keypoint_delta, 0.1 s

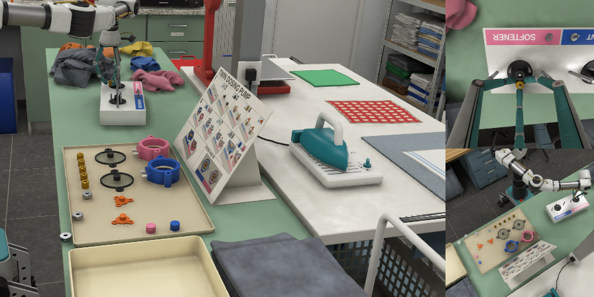R -390 668 2101, 0 100 0, -34 0 -94, 22, tips 0 -17 200, 15 9 200, -16 9 200. Base. Camera 752, 3 40 92, 100 -7 0

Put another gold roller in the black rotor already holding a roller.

R500500500504500510496500490t500494500i505503500m496503500 B500500500
